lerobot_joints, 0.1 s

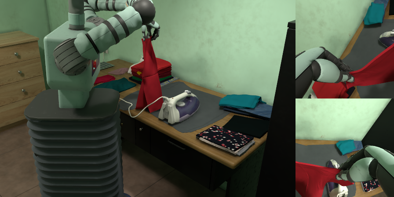R joints 126 7 -73 86 -127 92 -92, 324 261 435, -11 34 -93, 99 5 -10, 0, tips 13 36 105, 19 45 106, 3 41 105. L joints 99 136 -85 139 114 -85 78, 287 437 384, -11 -10 -99, -88 -45 14, 0, tips 13 -34 106, 19 -44 106, 4 -36 104. Torso joints 293. Camera 331 -1213 788, -2 91 -42, 100 2 -1
{"right_j1.pos": 125.8, "right_j2.pos": 7.1, "right_j3.pos": -72.7, "right_j4.pos": 85.5, "right_j5.pos": -126.7, "right_j6.pos": 91.5, "right_j7.pos": -91.6, "right_grip.pos": 0, "right_thumb_x.pos": 13.2, "right_thumb_y.pos": 35.9, "right_thumb_z.pos": 105.3, "right_index_x.pos": 18.5, "right_index_y.pos": 45.0, "right_index_z.pos": 106.3, "right_middle_x.pos": 3.3, "right_middle_y.pos": 41.5, "right_middle_z.pos": 105.0, "left_j1.pos": 99.5, "left_j2.pos": 136.3, "left_j3.pos": -85.5, "left_j4.pos": 138.7, "left_j5.pos": 114.2, "left_j6.pos": -85.1, "left_j7.pos": 78.2, "left_grip.pos": 0, "left_thumb_x.pos": 13.2, "left_thumb_y.pos": -34.4, "left_thumb_z.pos": 105.8, "left_index_x.pos": 19.5, "left_index_y.pos": -43.9, "left_index_z.pos": 106.1, "left_middle_x.pos": 3.7, "left_middle_y.pos": -35.6, "left_middle_z.pos": 103.9, "t1.pos": 292.5}

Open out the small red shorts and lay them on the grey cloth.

{"right_j1.pos": 125.8, "right_j2.pos": 7.1, "right_j3.pos": -72.7, "right_j4.pos": 85.5, "right_j5.pos": -126.6, "right_j6.pos": 91.6, "right_j7.pos": -91.6, "right_grip.pos": 0, "right_thumb_x.pos": 19.6, "right_thumb_y.pos": 79.8, "right_thumb_z.pos": 74.1, "right_index_x.pos": 13.8, "right_index_y.pos": 12.1, "right_index_z.pos": 85.1, "right_middle_x.pos": 4.4, "right_middle_y.pos": 28.2, "right_middle_z.pos": 96.2, "left_j1.pos": 99.5, "left_j2.pos": 136.3, "left_j3.pos": -85.5, "left_j4.pos": 138.7, "left_j5.pos": 114.3, "left_j6.pos": -85.1, "left_j7.pos": 78.2, "left_grip.pos": 0, "left_thumb_x.pos": 20.3, "left_thumb_y.pos": -81.2, "left_thumb_z.pos": 74.4, "left_index_x.pos": 12.1, "left_index_y.pos": -11.3, "left_index_z.pos": 84.9, "left_middle_x.pos": 5.1, "left_middle_y.pos": -23.3, "left_middle_z.pos": 95.3, "t1.pos": 292.6}
